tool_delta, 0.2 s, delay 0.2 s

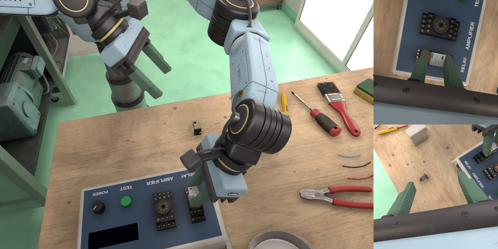R -71 341 410, 59 80 -14, -16 -5 -99, 75. L -4 474 213, -47 88 -10, -20 1 98, 26. Camera 1487, -3 77 64, 100 4 0

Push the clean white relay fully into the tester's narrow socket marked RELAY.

R500501501500500500500 L501498496500500500474
